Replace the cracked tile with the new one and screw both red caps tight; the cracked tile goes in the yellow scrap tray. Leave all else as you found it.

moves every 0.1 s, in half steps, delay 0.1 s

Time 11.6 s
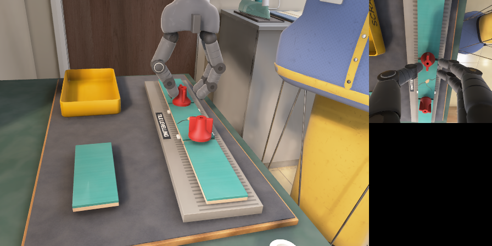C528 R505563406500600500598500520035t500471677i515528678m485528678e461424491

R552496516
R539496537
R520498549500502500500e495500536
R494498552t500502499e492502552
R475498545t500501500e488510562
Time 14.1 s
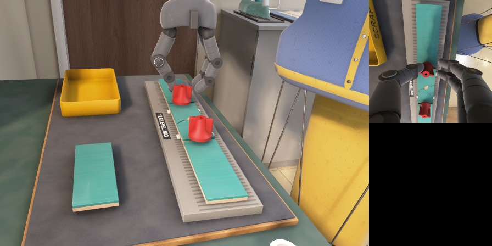C528 R504562414500600500598500520033t500473676i515528678m485528678e460424498

R539496463e510492452
R553496482t500499500
R554498508t500501499
R547498527t500502499
R529496545t500504499
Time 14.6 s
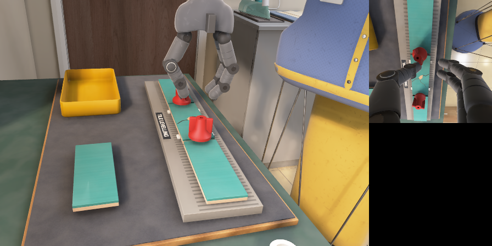C528 R512562406500600500598500520039t500467678i515528678m485528678e463422487

R508498554t500504499e492502548
R482498551t500502500e490506562
R463498537e486512564
R452498512e486516548
R450498490e489514526
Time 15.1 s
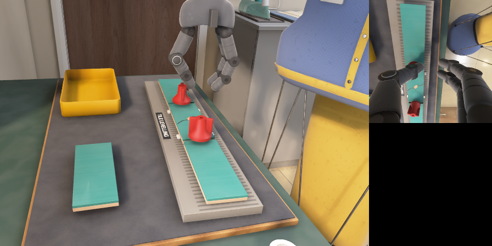C528 R511562417500600499598500520032t500473676i515528678m485528678e461423498

R463498467t500497501e494510496
R480498451e499506472
R504498448t500496501e503500454
R523496453
R543496467
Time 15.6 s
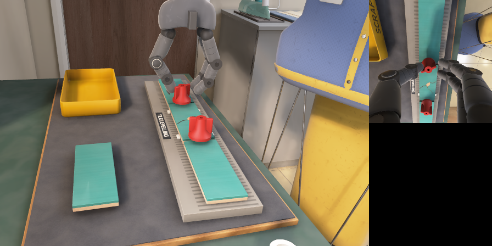C528 R503562409500600500598500519035t500471677i515528678m485528678e461424495

R552496488
R552496514t500502499
R545498533t500503499e502496510
R524498549
R500498554t500503499
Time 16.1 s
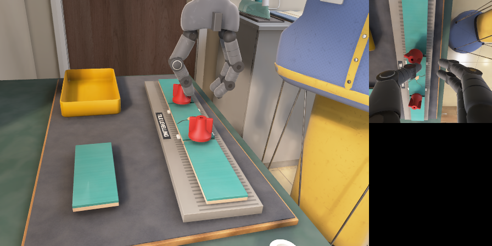C528 R514562408500600500598500520037t500468677i515528678m485528678e463422488

R475498547
R459498531
R452498504e491512538
R456498485t500498501e495508516
R473498483t500497501e496506504
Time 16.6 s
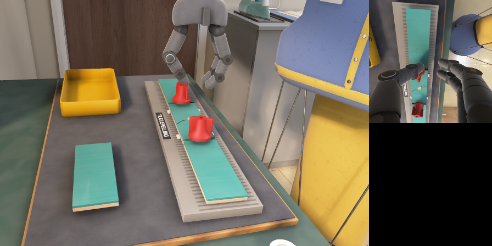C528 R508561417500600499598500520032t500473675i515528678m485528678e460424500

hold
Rt500497501
hold
R504494500t500493501i500505501m500505501
R504480498t500493500i500505500m500505500
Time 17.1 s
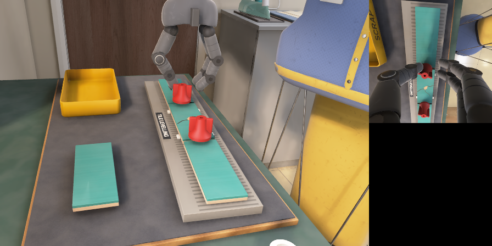C528 R504561415500600500598500520035t500470677i515528678m485528678e460424501

R502466496t500493500i500504500m500504500
R505464482
R505470464t500501500
R508482434e512488444
R509494414t500503500e512494422
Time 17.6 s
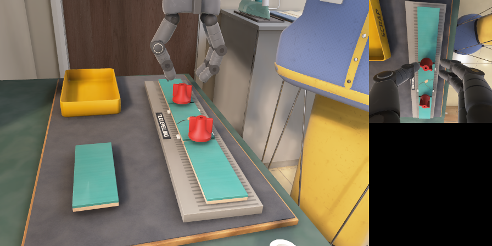C528 R504555411500600500598500520047t500463677i515532678m485532678e462421500

R509500410e509502418
R506506424e504510434
R506522450e498518450
R505536472e489528464
R504538488498500500500e485528478
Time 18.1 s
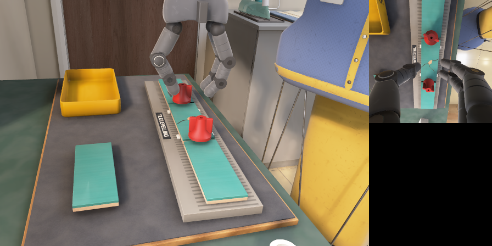C528 R506557392500600501598500520044t500466677i515532678m485532678e465421480

R504534496e486526488
R502520500e490518496
hold
hold
hold
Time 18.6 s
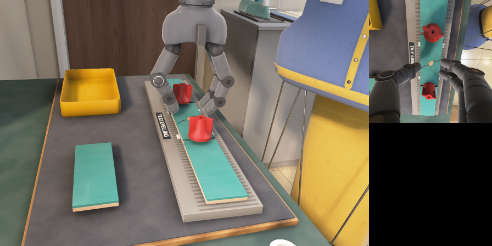C528 R506564390500600500598500520044t500466677i515532678m485532678e463425476

R506508498500498498500
R506520498
R504522498
R504512500
R504504500
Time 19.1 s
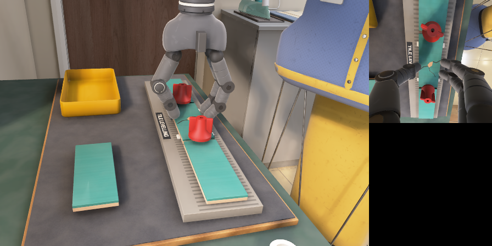C528 R506567390501600500598499521044t500466677i515532678m485532678e462428475

hold
hold
Rt500505500i500496500m500496500
Rt500506500i500495500m500495500
hold
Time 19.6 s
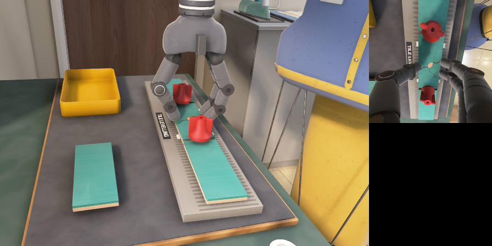C528 R506568390501600500598499521042t500467677i515531678m485531678e462428475

Rt500506499i500495500m500495500
Rt500506500i500501500m500501500
Rt500506500i500501500m500501500
Rt500505499i500496499m500496499
Rt500515494i500487496m500487496
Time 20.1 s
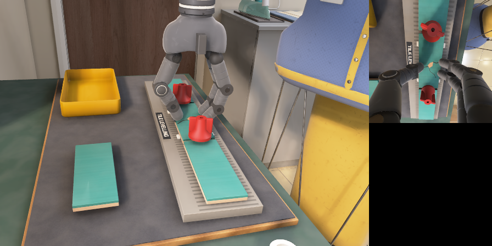C528 R506568390501600500598499521034t500473677i515529678m485529678e462428475

Rt500525489i500478493m500478493
Rt500529487i500476492m500476492
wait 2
R504496500500500502500
R504490500500500506500
R506490500500500506500
R504492500498500504500
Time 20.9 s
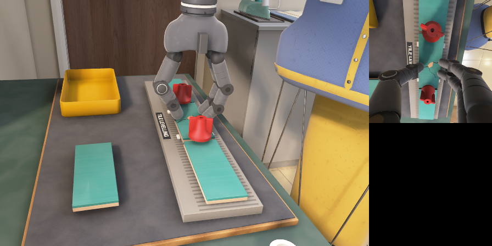C528 R506567390499600500598501520034t500472677i515528678m485528678e462427474

R498496498
R492496498500500502500
R484496495
R478496493e498500508
R472496493e496502512
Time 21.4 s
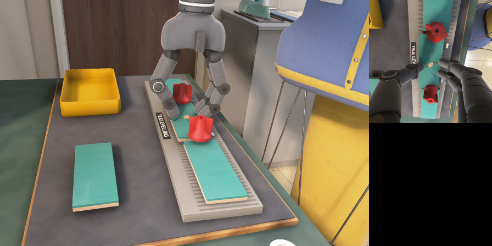C528 R504567390497600499598503520034t500472677i515528678m485528678e463426474

R470494493e494504514
R468494493e494506512
R468494493e494506512
R468494493e494506512
R470492493e494504512
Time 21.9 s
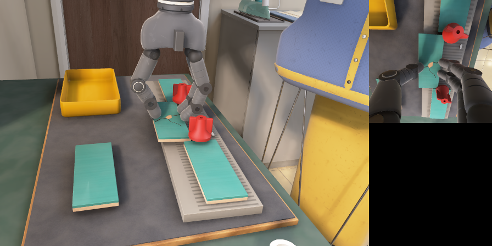C528 R495566388497600499598503520034t500472677i515528678m485528678e462427477

R470476493e499494516
R468458495e503484524
R462454509e501484538
R453466527500498500500e496492552
R436480550e484508574
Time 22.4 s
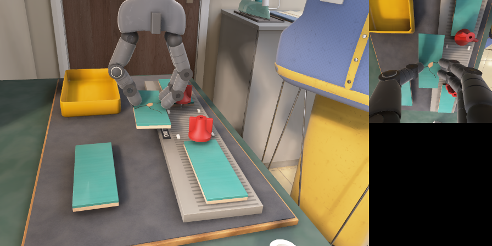C528 R485559388497600499598503521034t500472677i515528678m485528678e462424482

R428490570500498498500e467540593
R425496580500498498500e465548603
R423500584502498498500e477536599
R425496582502496500500e491520592
R427496580502496500500e495518588
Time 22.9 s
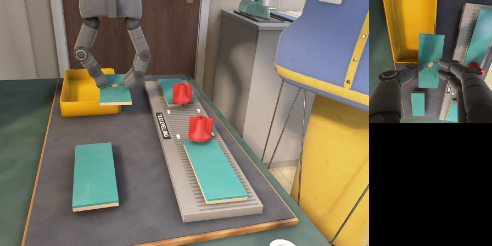C528 R465558407500600499597500523034t500472677i515528678m485528678e456431506

R430496576e497518580
R434496570502498500500e498520570
R452500549e492530552
R473504531502498500500e485542536
R490502512
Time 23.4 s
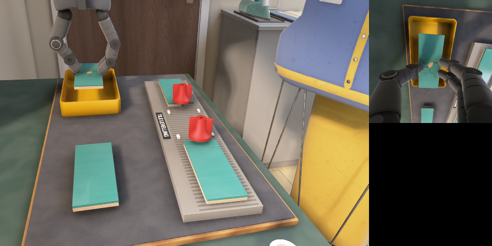C528 R449558424501600500597499525034t500472677i515528678m485528678e455436527

R498500504
R504496498500500500500
hold
R504498500
R508516500
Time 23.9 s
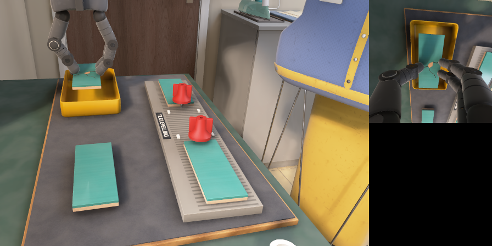C528 R448559425501600500597499526034t500472677i515528678m485528678e454439529

R512534502
R510542502
R506538500
R504526500
R504514500t500528488
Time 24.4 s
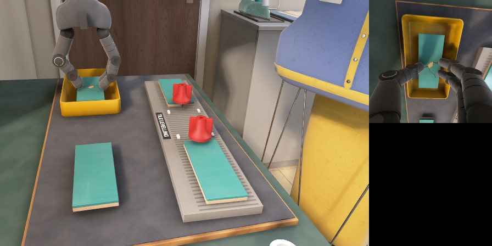C528 R449569426501600500597499526034t500472677i515528678m485528678e452444528

Rt500521491i500482494m500482494
Rt500506497i500494498m500494498
Rt500496500i500502500m500502500
Rt500494500i500503500m500503500
Rt500494501i500504500m500504500
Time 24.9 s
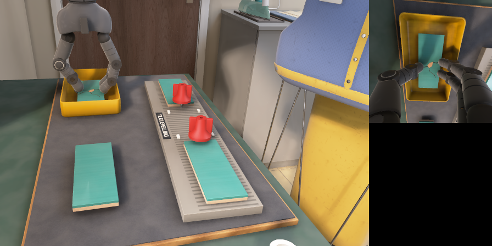C528 R449570426501600500597499526035t500471676i515528678m485528678e451445528

Rt500496500
R502498500t500499500i500501500m500501500
R502496500
R502490500t500501500
R502486500
R504488500
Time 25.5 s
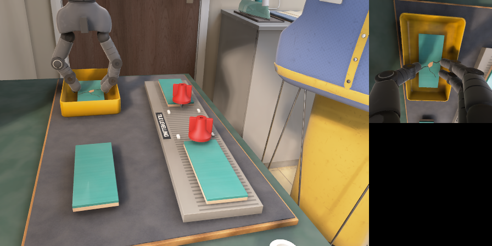C528 R449569426501600500597499526043t500466677i515532678m485532678e451445528

hold
hold
hold
R502476498t500499500i500501500m500501500e506488502
R504458494e510478502
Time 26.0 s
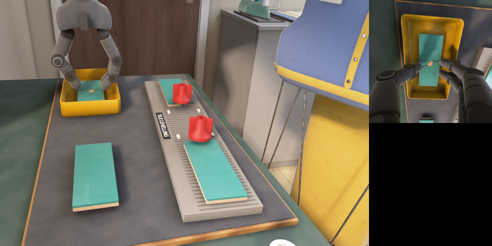C528 R449568426501600500597499526042t500467677i515532678m485532678e451445528

R509452478
R513466458
R518478427
R525490403e495488406
R531494391e497488394
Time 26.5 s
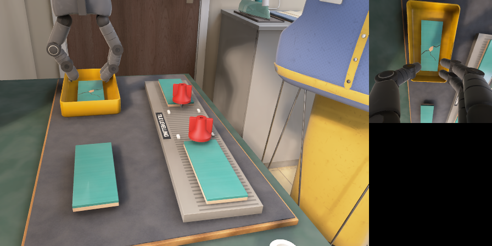C528 R452559414501600500597499526044t500466677i515532678m485532678e453439520

R531494391e501492394
R532494389e503498394
R532496389e507502394
R529500391e509506396
R532504389e513510394
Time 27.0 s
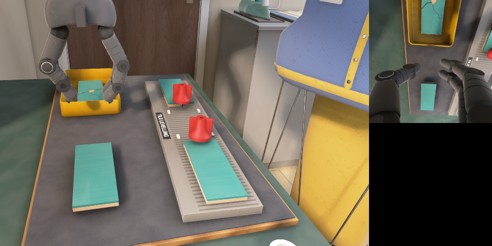C528 R460559386501600501597498526044t500466677i515532678m485532678e454436491

R532506389e515514394
R532506389e519516395
R529504393e521518401
R527506403e523518411
R522504427
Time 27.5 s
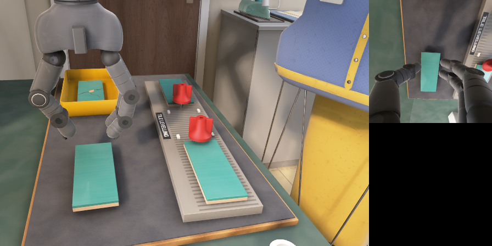C528 R467561357502600501597498526044t500466677i515532678m485532678e460438463

R516500450
R509498476
hold
hold
hold
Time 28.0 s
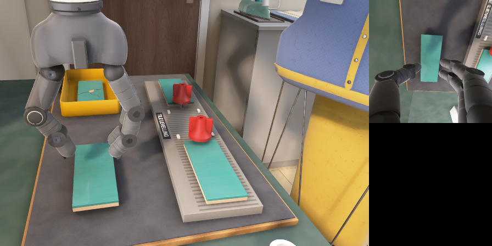C528 R469562348501600500597499526044t500466677i515532678m485532678e463440452

R504510498
R506524500
R504530500500500502500
R502526500
R504520500
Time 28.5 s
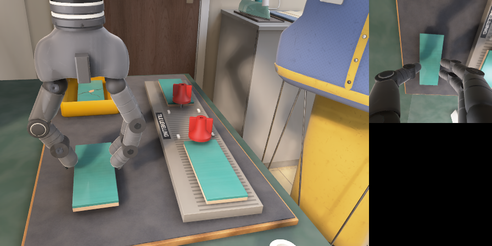C528 R470567348501600500597499526044t500466677i515533678m485532678e462442452

R504512502
R504504500
hold
Rt500504500i500495500m500495500
Rt500505500
Ri500495500m500495500
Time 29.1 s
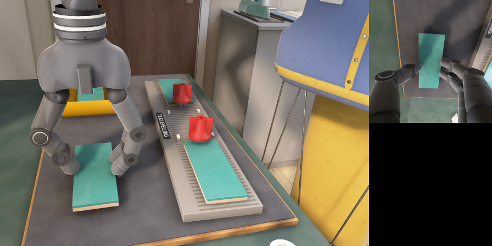C528 R470569348500600500597500526043t500466677i515532678m485532678e462444451

Rt500505500i500494500m500494500
Rt500505500i500494500m500494500
Rt500505500i500499500m500499500
Rt500501500i500498499m500498499
Rt500511496i500490497m500490497
Rt500521492i500481494m500481494
